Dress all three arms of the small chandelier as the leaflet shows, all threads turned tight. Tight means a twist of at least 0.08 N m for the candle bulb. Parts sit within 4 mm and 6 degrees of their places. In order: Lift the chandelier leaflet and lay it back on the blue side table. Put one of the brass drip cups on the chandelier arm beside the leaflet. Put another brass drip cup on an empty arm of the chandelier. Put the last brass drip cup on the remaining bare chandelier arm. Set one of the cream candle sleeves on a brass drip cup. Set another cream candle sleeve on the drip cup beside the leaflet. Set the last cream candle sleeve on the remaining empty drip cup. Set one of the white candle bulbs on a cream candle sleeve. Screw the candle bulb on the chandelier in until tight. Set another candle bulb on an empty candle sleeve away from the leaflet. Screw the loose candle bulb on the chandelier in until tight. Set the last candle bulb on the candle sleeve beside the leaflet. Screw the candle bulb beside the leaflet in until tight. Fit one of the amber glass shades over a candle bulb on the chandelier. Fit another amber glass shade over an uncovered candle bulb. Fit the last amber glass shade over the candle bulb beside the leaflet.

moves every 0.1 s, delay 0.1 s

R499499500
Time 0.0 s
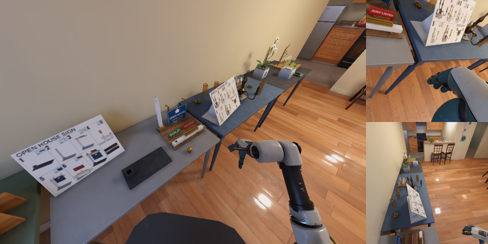C544 R568640335500600500514500599096t515488623i521606624m504606625r487607622l472604602e584623241 E508543

E492501
E473505
E444510
E413515
R499498499 E384520
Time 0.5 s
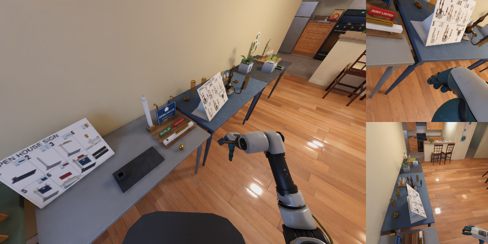C545 R552639344500600500500500600096t515488623i521606624m504606625r487607622l472604602e582623253 E499544

E362523
E347526
E342527
E345527
E359524
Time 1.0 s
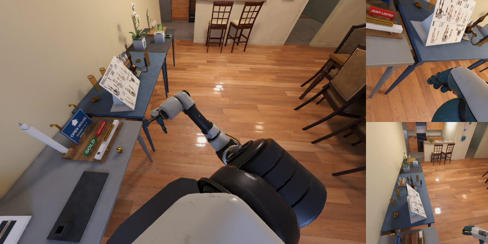C553 R457637351500600500431500572096t515488623i521606624m504606625r487607622l472604602e541620307 E456552

E380520
E408516
E442510
hold
hold
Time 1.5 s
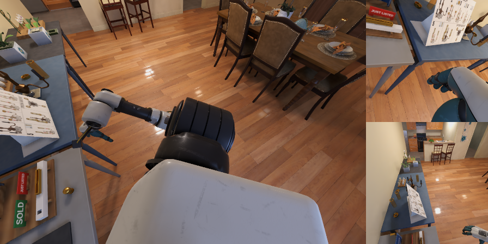C558 R399635314500600500403500525096t515488623i521606624m504606625r487607622l472604602e495618320 E424557

hold
hold
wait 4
R499498498499501501500
R497498496496501502500
R495498495494502502500
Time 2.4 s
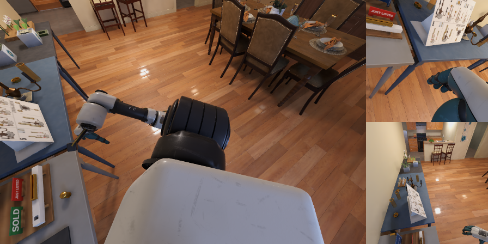C558 R397635311499600499403500524096t515488623i521606624m504606625r487607622l472604602e493618320 E423557

R494497494492503503500
R492495492489504504500
R491494491486505505500
R489492491484506505500
R488490491481507505500
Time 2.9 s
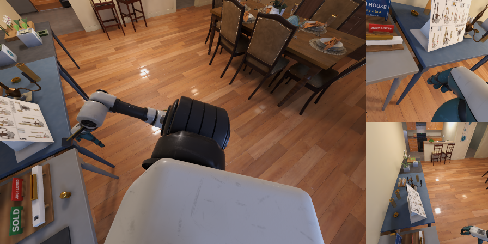C558 R393633308492598482405498530096t515488623i521606624m504606625r487607622l472604602e493618321 E423557

R486488491478509506500
R485485493475511507500
R484481495472512507500
R483477499469514506500
R482474503467515506500
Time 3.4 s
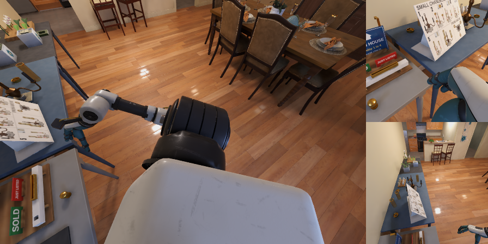C558 R385626303476580446411504546096t515488623i521606624m504606625r487607622l472604602e493616323 E423557

R481470509464517506500
R481468517461518505500
R482466526459519505500
R482464535457521505500
R484465545455522505500
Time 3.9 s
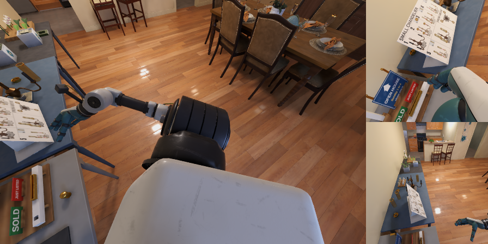C558 R374609309447528420427533560096t515488623i521606624m504606625r487607622l472604602e492613327 E423557

R486467557451524505500
R490470568449525506500
R495474578448526507500
R501480585448526509500
R509483592448527512500
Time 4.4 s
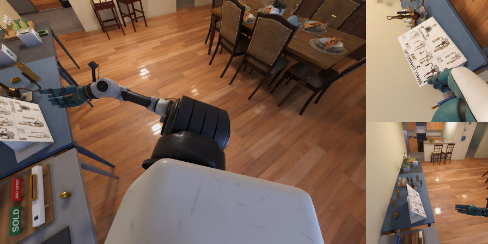C558 R367589349418455465444576534096t515488623i521606624m504606625r487607622l472604602e493609332 E423557

R517484598448529514500
R525486599448530518500
R534487598449531522500
R540492591451530524500
R546495583453530526500
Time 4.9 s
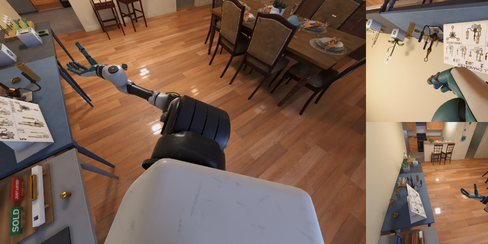C558 R378582400438440551429570497096t515488623i521606624m504606625r487607622l472604602e491605335 E423557

R549501572456530527500
R550506562458530528500
R547510550460529529500
R543511539462529529500
R534508526464527529500
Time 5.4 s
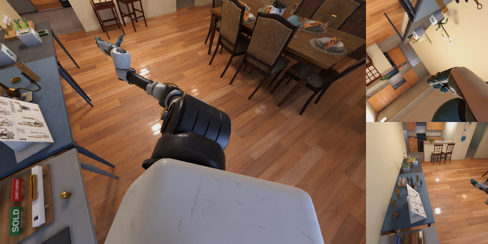C558 R409588442508498600402518508096t515488623i521606624m504606625r487607622l472604602e486596341 E423557

R519503513467522527500
R505495503471517525500
R496490496475514522500
R492490492478511519500
R491492489478509518500
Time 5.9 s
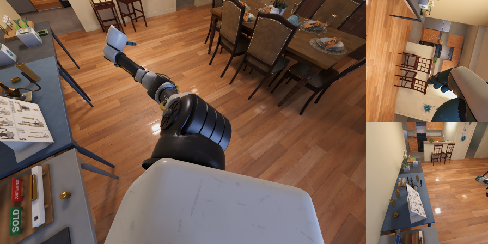C558 R416591446527558577410487541096t515488623i521606624m504606625r487607622l472604602e475587343 E423557

R492495487476509517500
R494498486475509515500
R495500483474508514500
R496502482476507513500
R497501482478507511500
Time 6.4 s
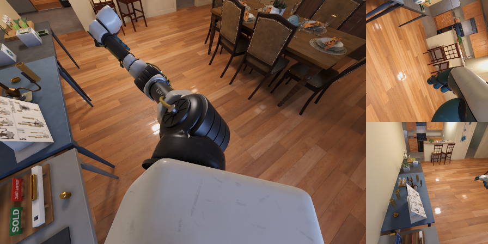C558 R411592439516589543421485560096t515488623i521606624m504606625r487607622l472604602e469579344 E423557

R498501483480506509500
R498500484483505507500
R498499486486504505500
R498498488488503504500
R499498490491502503500
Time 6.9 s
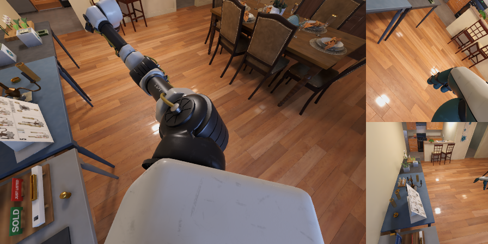C558 R409594430503600509430496571096t515488623i521606624m504606625r487607622l472604602e467573345 E423557

R501498492495501502500
R502498495
hold
R501497498500500500500
hold
